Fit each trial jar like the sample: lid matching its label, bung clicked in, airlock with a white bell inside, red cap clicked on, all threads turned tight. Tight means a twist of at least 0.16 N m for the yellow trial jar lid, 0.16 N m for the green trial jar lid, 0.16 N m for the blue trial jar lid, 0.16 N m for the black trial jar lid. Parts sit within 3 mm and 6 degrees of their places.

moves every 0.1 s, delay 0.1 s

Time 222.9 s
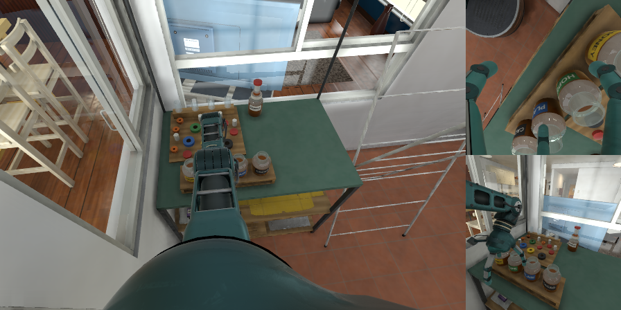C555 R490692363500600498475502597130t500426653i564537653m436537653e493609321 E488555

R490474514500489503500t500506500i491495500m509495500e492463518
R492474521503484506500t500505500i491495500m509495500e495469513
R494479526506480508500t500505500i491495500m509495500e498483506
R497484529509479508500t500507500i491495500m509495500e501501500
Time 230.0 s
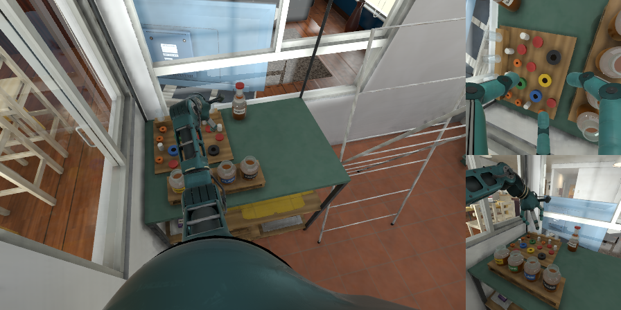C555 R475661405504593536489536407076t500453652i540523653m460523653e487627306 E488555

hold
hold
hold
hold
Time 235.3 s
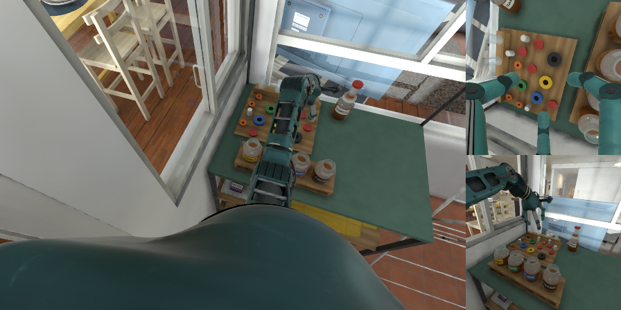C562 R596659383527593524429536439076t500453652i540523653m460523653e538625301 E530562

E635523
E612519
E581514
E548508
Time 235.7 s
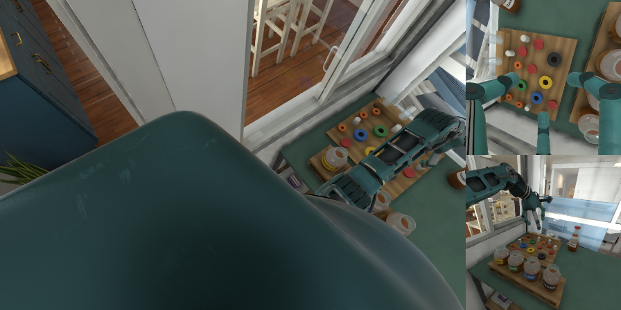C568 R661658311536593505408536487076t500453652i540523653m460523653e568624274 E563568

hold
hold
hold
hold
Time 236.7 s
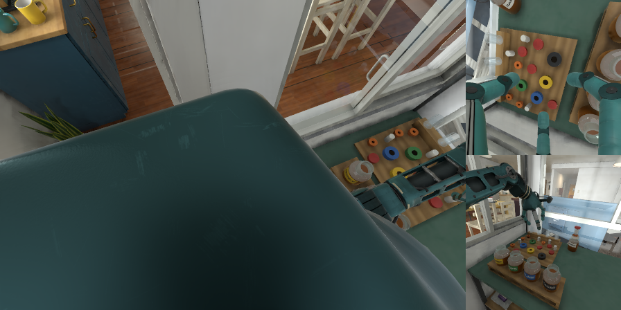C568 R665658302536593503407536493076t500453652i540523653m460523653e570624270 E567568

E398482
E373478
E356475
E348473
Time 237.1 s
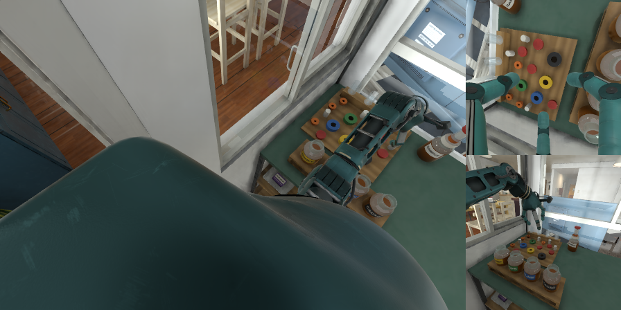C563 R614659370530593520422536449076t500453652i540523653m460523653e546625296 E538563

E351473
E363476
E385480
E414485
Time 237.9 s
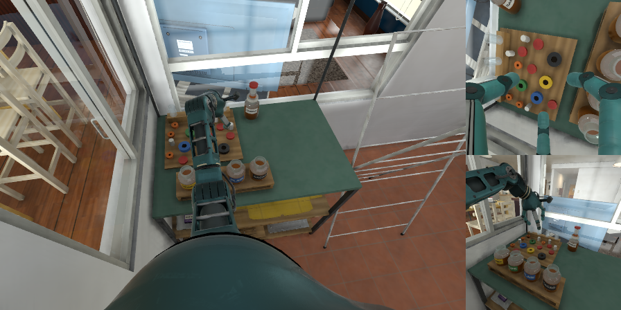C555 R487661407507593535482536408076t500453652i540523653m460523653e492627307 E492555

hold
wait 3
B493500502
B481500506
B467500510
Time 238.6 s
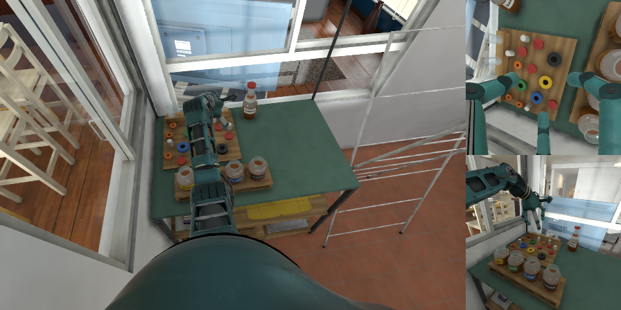C555 R486662406507593535483536408076t500453652i540523653m460523653e492627303 E492555

B456499514
B447499517
B442499517
B441499517
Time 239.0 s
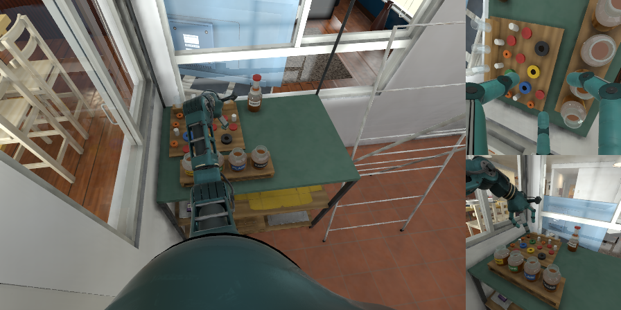C555 R486661407507593535483536408076t500453652i540523653m460523653e492627303 E492555

B445499517
B452499515
B462499512
B475500507
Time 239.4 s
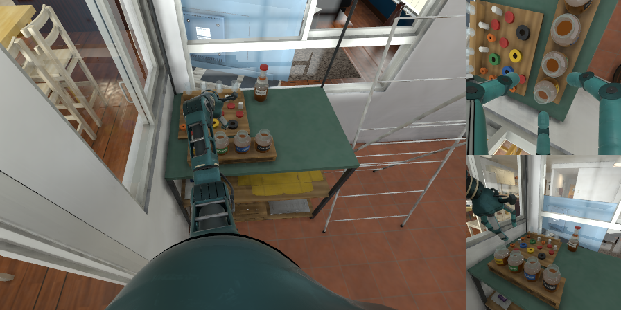C555 R486661407507593536483536408076t500453652i540523653m460523653e491627306 E492555

B489500501
B498500493
B502500481
R501502503 B502500466
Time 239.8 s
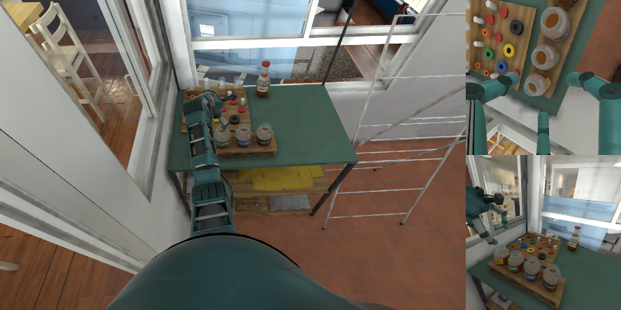C555 R486661407507593536483536408076t500453652i540523653m460523653e493627307 E492555

B502500453
R503498497 B502500442
B503500434
B503500430
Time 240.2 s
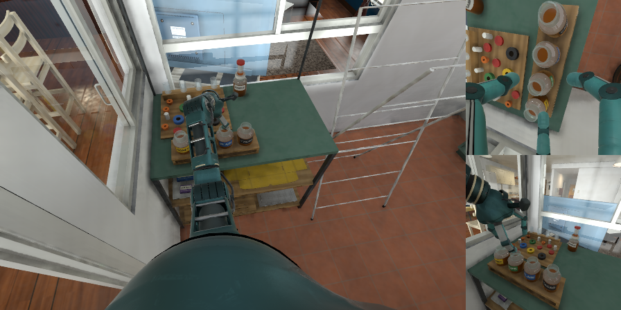C555 R487661407507593535483536408076t500453652i540523653m460523653e494627308 E492555

R500501502 B503500429
B503500431
B503500436
B502500445
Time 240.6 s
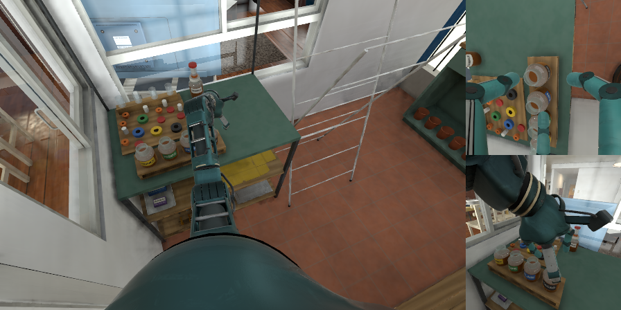C555 R487661407507593535483536408076t500453652i540523653m460523653e494627307 E492555

B501500457
B501500470
R497500500 B501500485
R496501500 B503500499
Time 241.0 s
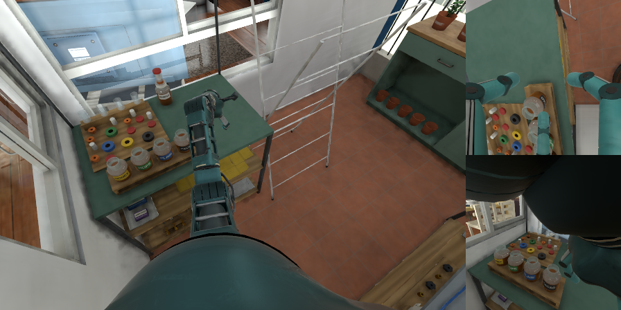C555 R487661407506593535482536408076t500453652i540523653m460523653e492627307 E492555

B510500510
B520500519
B530501528
R499503504 B540501536
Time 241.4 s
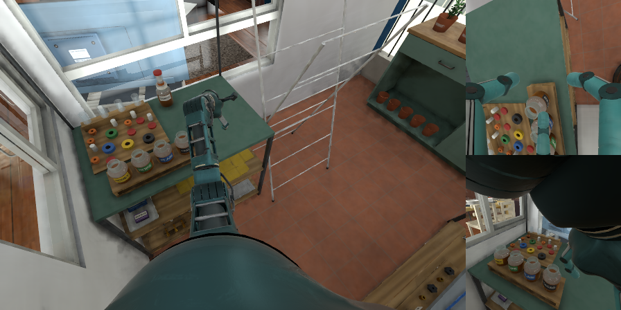C555 R486660407506593536483536409076t500453652i540523653m460523653e490627310 E492555

R498503504 B548502541
R498502503 B554502547
B560503552
B564503556
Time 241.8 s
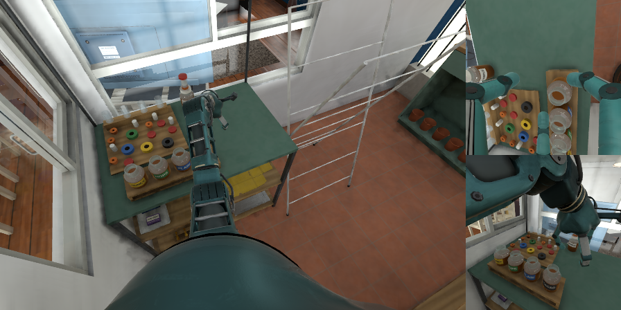C555 R486661407507593535483536408076t500453652i540523653m460523653e489627310 E492555

R498500500 B566504558
B566504558
B566504557
B564503554
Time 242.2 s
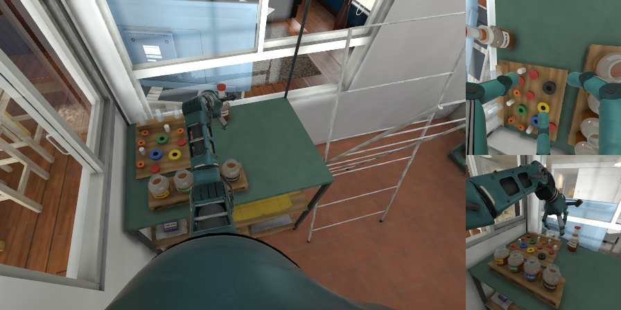C555 R485661406507593535483536408076t500453652i540523653m460523653e489627309 E492555

B560503551
B555503548
B548502542
B540502533
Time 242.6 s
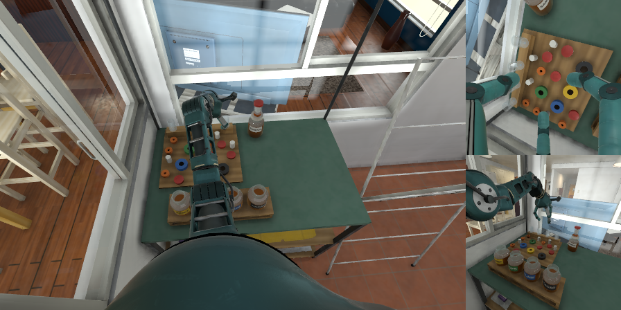C555 R486661406507593535483536408076t500453652i540523653m460523653e490627308 E492555

R501498498 B531501526
B521501518
R503498497 B511501509
hold
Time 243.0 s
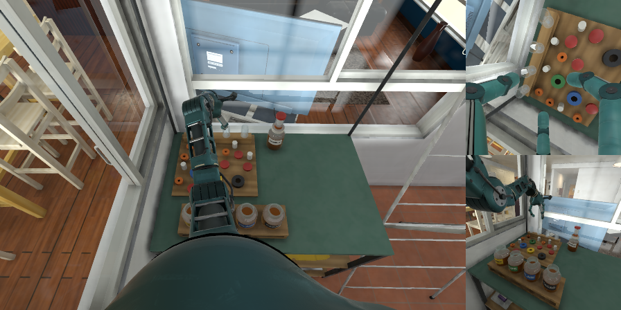C555 R486662406507593535483536408076t500453652i540523653m460523653e492627306 E492555

hold
R501498498
hold
hold
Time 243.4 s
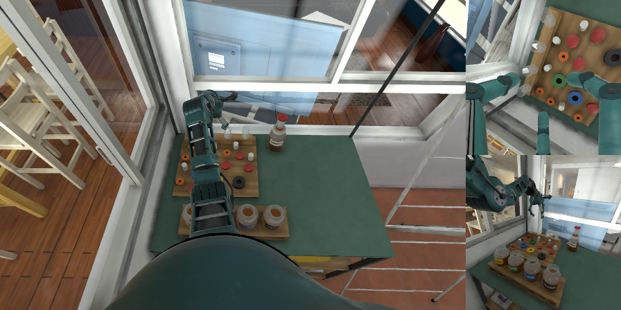C555 R486661407507593536483536408076t500453652i540523653m460523653e491627307 E492555

hold
hold
hold
hold
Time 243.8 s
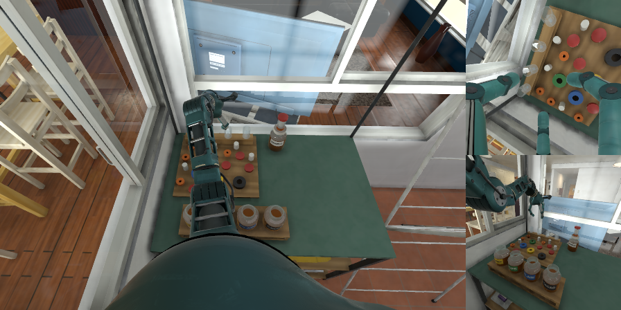C555 R486661407507593535483536408076t500453652i540523653m460523653e492627306 E492555

hold
R500496490 B500500500
R499495478501500500500
R499508467502499499500
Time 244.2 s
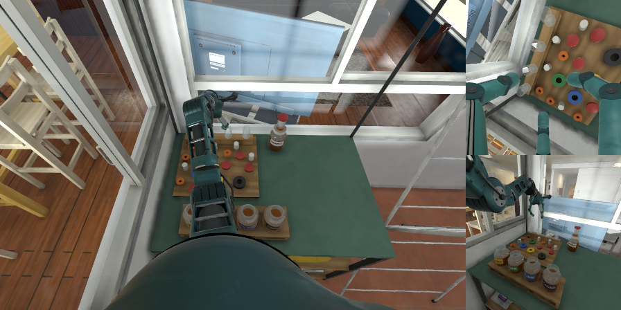C555 R486660403507593536482536409076t500453652i540523653m460523653e492630302 E492555

R499522459503499499500
R499532459503499500500
R499537463502499500500
R499542467502499499500
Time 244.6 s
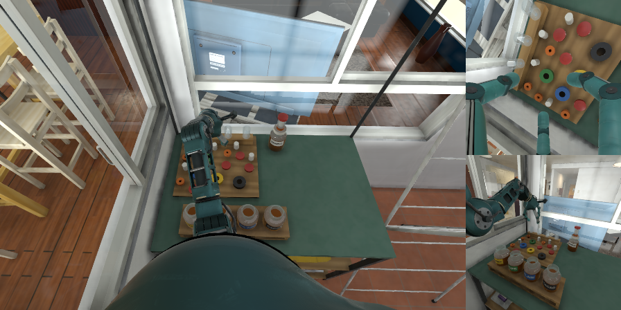C555 R486670387507591540484541410076t500453652i540523653m460523653e494643284 E492555

R500542472502499499500
R500535481502499500500
R500525489
R500513495
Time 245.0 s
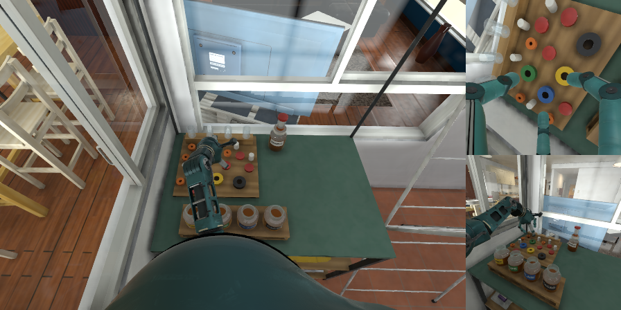C555 R486686376507590543486543411076t500453652i540523653m460523653e497647272 E492555

R500504499
hold
hold
R500501500
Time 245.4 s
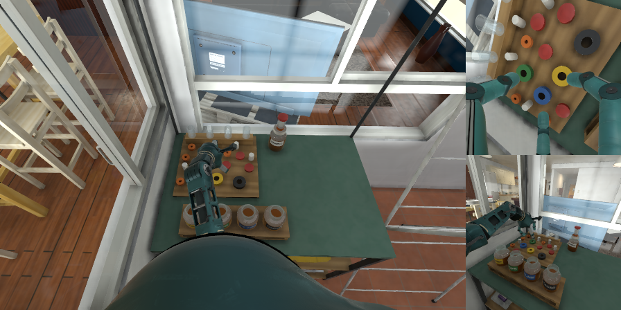C555 R486688376507590543486543411076t500453652i540523653m460523653e497647271 E492555

R500504500e500504500
R500511500e500512500
R500519500e500519500
R500525500e500521500
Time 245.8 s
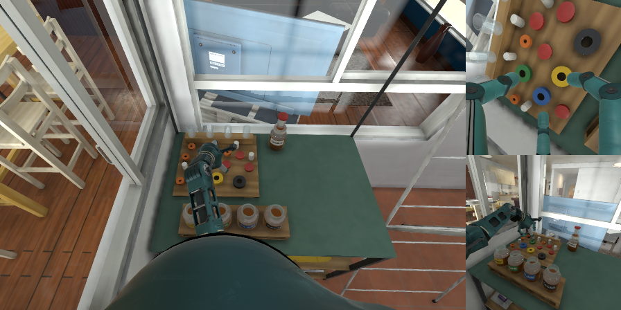C555 R486689376507590543486543411076t500453652i540523653m460523653e497648272 E492555

R500525500e500521500
R500522500e500521500
R500521500e500521500
R500521500e500521500
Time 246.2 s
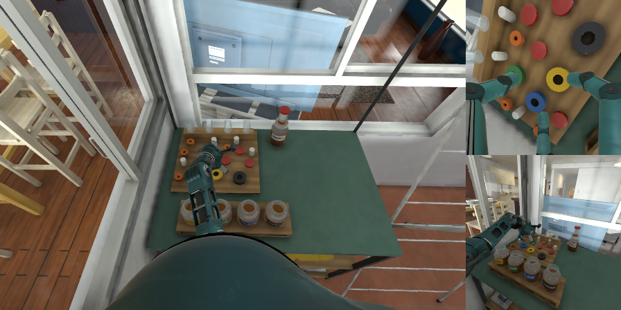C555 R486690376507590543486543411076t500453652i540523653m460523653e497648272 E492555

R500521500e500521500
R500519500e500521500
R500513500e500520500
R500506500e500512500
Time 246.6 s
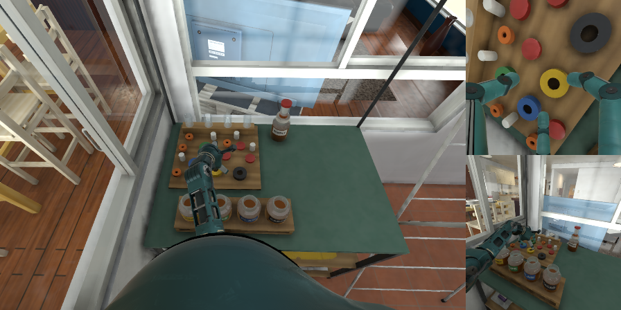C555 R486690376507590543486543411076t500453652i540523653m460523653e497648272 E492555

hold
hold
hold
hold
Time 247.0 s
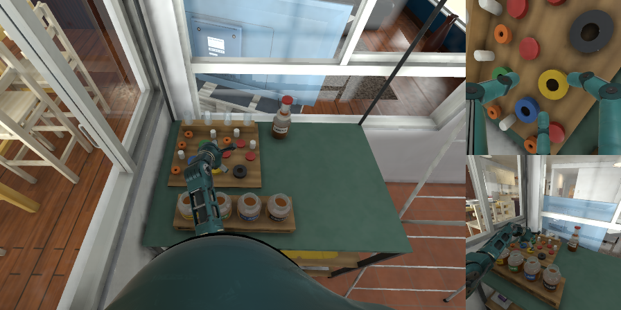C555 R486688376507590543486543411076t500453652i540523653m460523653e497647272 E492555

R502512505500500499500
R503522510
R502522511
R501516509
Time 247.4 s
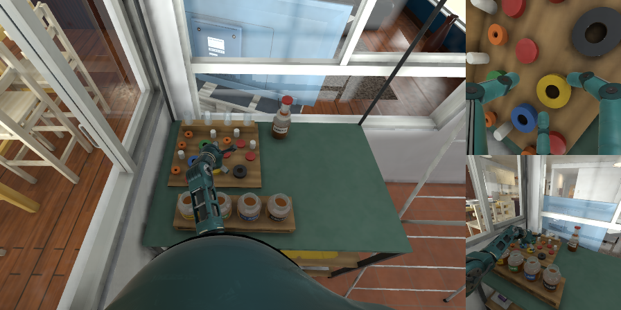C555 R486695379507590543486543411076t500453652i540523653m460523653e496646275 E492555

R501509505
hold
hold
hold
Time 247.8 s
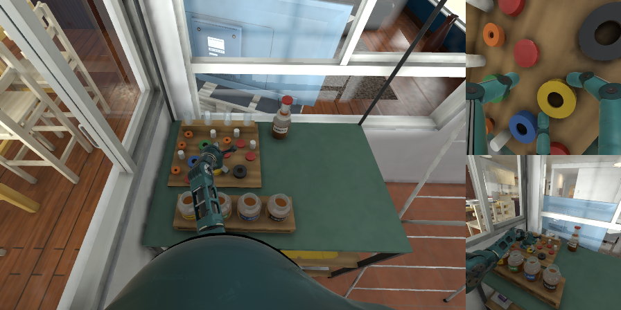C555 R487698381507590543486544411076t500453652i540523653m460523653e496646276 E492555

R500501499t500503500i497499500m503499500
R500502500t500508500i493496500m507496500
Rt500501500i498499500m502499500
Rt500505499i493496498m507496498
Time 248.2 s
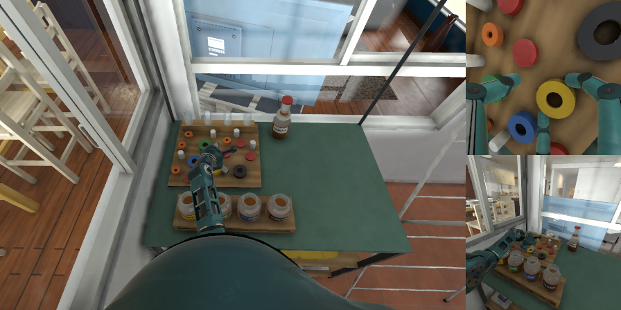C555 R487698380507590543486544411067t500458652i536521653m464521653e496646276 E492555

Rt500507498i490494497m510494497
Rt500509498i488493497m512493497
hold
Ri490494498
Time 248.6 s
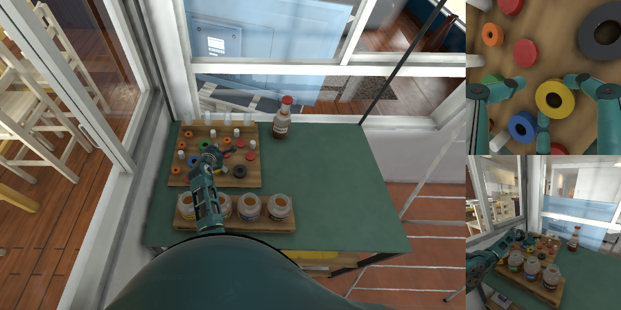C555 R487698380507590543486544411060t500466650i535520652m465520652e496646276 E492555

R500495500
R500489499
R499478497
R498467493
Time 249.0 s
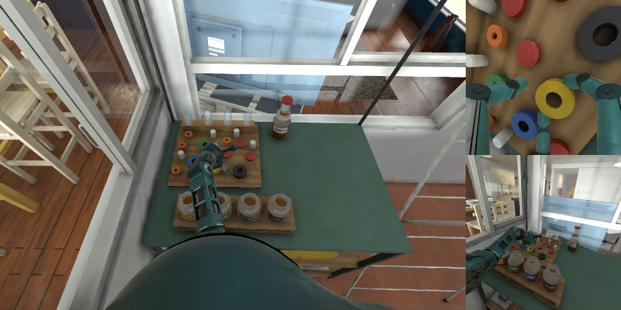C555 R487693380507590543486544411060t500466650i535520652m465520652e496646275 E492555

R495459485
R492456477500501500500
R489458469
R488463463500500500500
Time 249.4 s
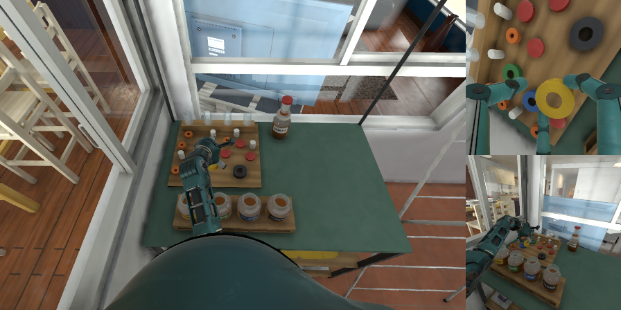C555 R483674370508590543485544411060t500466650i535520652m465520652e496648269 E492555

R487467460
R486471457
R485475455
R484478454
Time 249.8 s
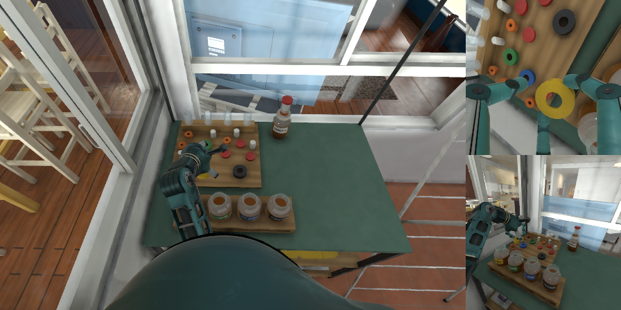C555 R477661351507589544486545412060t500466650i535520652m465520652e497650259 E492555

R483482452
R483485451
R483489450
R483495453
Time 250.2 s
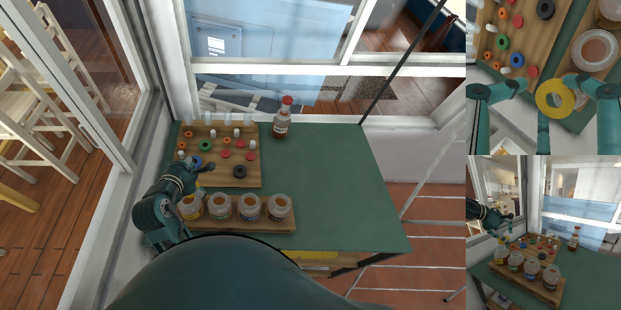C555 R470654330507589544486545412060t500466650i535520652m465520652e500651251 E492555

R488504467
R493510483
R497509494
hold
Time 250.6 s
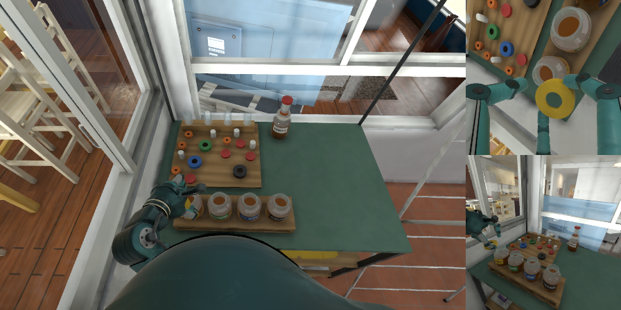C555 R467656320508590544486544412060t500466650i535520652m465520652e503651248 E492555

hold
hold
hold
hold
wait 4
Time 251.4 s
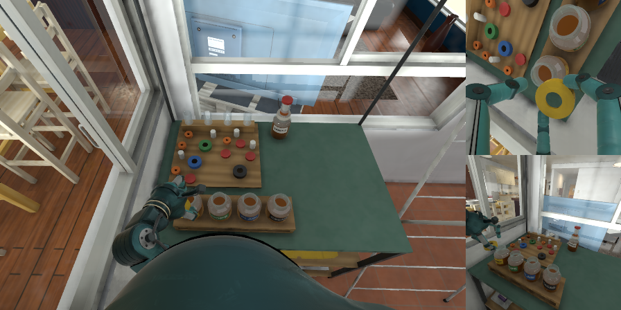C555 R466657320507590543486544411060t500466650i535520652m465520652e503651248 E492555

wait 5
R500500503
R503502516499500500500
R506505529
R506508527499500500500
R504510518
